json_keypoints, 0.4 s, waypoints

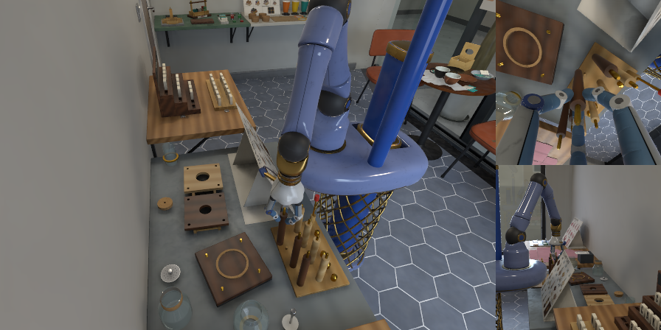R 303 289 179, 0 0 -100, -100 -5 0, 16, tips 0 -17 146, 14 7 146, -14 8 147. Base. Camera 522 784 815, -17 -75 -64, -98 20 2
{"arm": {"points": [302.8, 289.1, 299.0, 320.6, 290.1, 179.0, 284.6, 288.4, 179.0], "thumb": [0.0, -16.6, 146.1], "index": [13.9, 7.2, 146.4], "middle": [-13.8, 7.6, 146.6]}, "base": [0.0, 0.0, 0.000]}

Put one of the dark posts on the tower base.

{"arm": {"points": [442.8, 282.0, 311.5, 453.0, 284.7, 191.5, 432.6, 278.5, 191.5], "thumb": [0.0, -2.9, 139.1], "index": [-5.2, -3.0, 134.4], "middle": [5.3, -2.9, 134.5]}}
